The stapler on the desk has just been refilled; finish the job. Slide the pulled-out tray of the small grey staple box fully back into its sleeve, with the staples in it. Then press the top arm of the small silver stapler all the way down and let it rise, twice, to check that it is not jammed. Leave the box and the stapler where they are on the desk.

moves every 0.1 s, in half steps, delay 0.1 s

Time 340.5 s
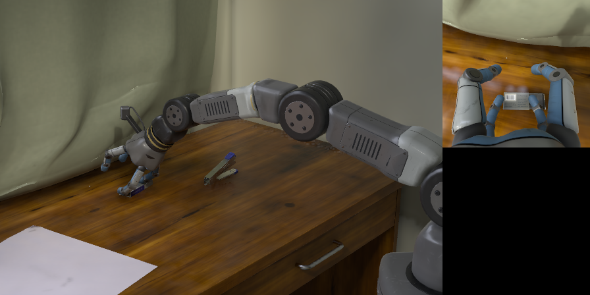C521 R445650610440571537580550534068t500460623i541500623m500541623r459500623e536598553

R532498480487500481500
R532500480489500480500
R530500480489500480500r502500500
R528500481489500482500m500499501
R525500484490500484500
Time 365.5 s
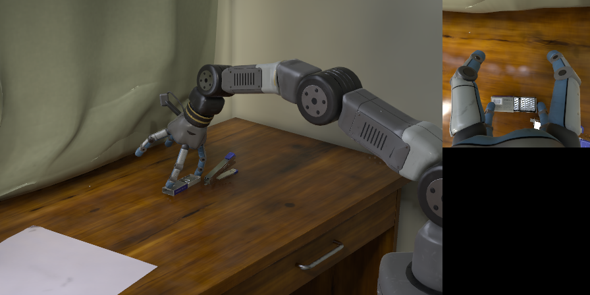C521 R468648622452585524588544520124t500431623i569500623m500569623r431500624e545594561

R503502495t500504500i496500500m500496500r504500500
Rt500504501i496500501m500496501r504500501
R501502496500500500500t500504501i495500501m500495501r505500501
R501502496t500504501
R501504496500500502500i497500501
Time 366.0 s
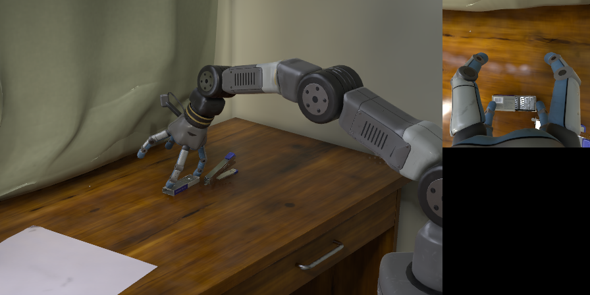C521 R469649621452585524588544520115t500436624i564500624m500564624r435500624e545593561

R501504496t500502500i498500501m500497501r503500501
R501504496t500502500i498500501
R501504496500500500500i498500500r502500500
R501506496i498500500m500498500
R501506496t500501500r501500500
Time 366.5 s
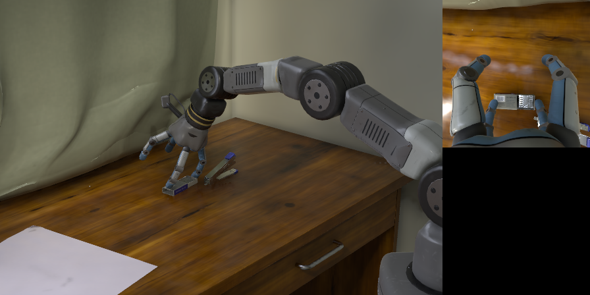C521 R469649620451584523587545519107t500440624i560500625m500560625r441500625e546591560

R500504494t500502499i498500499m500498499r501500500
R500506494500500500500i498500499m500498499
R501506496t500502500i497500500m500497500r500500499
R501506496t500503500i497500500m500497500r501500500
R501506496500500502500t500503500i497500500m500497500
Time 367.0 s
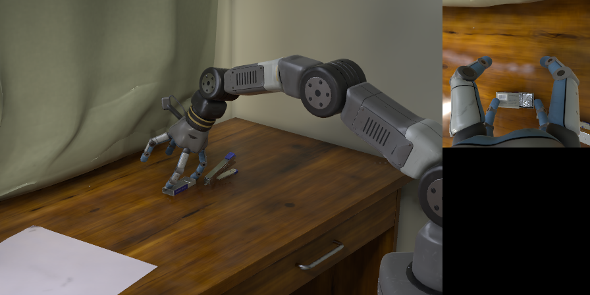C521 R469650618451584522587546519102t500442624i557500624m500557624r445500624e546590560

R501506496t500503500i497500500m500497500r501500500
R501506496t500503500i497500500m500496500
R501506496500500500500t500503500i497500500r501500500
R501506496t500503500i497500499m500496499
R501506496t500503500i496500499m500496499r501500500
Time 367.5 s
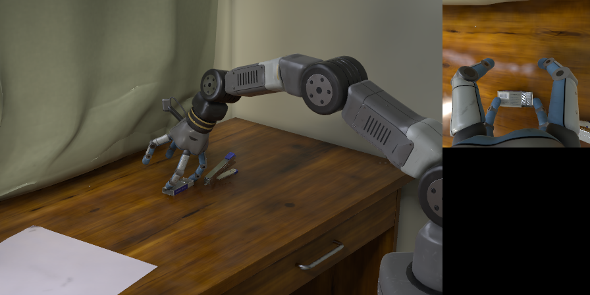C521 R469650617450584521586547518093t500447624i553500624m500553624r450500624e546588559

R501506496500500500500t500504500i496500499m500496499
R501506496t500504500i496500500m500496500r501500500
R501506496500500502500t500505500i496500500m500496500r501500500
R501506496i496500500m500496500r501500500
R501504496498500500500t500504499i496500499m500495499r501500500
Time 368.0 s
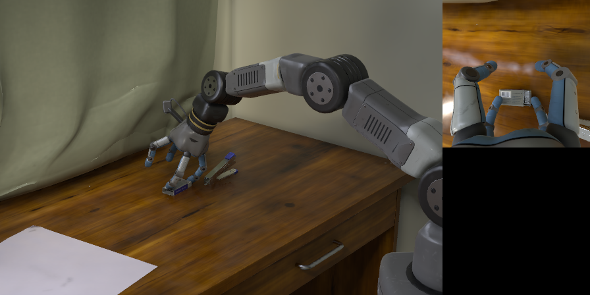C521 R469651616449584520586548518083t500452624i548500624m500548624r455500623e547587559

R501504496t500505499i495500499m500495499r502500500
R501504496500500502500t500505499i495500499m500494499r503500500
R503504495499500502500t500505500i495500500m500494500r503500500
R503504495t500505500i495500500m500494500r503500500
R501504496498500500500t500505500i495500500m500495500r503500500
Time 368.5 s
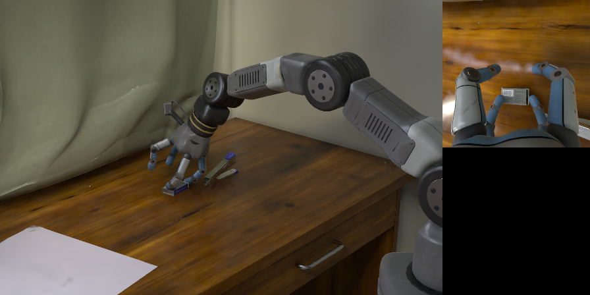C521 R469651614448584518585549517069t500459623i541500623m500541623r461500622e547586559

R501502496499500502500t500504500i495500500m500495500r503500501
R502496501499500502500t500504500i495500500m500495500r503500501
R501490504t500499500i500500501m500499500r498500501
R499488504r498500501
R500488502502500500500t500495500i505500500m500504500r495500500
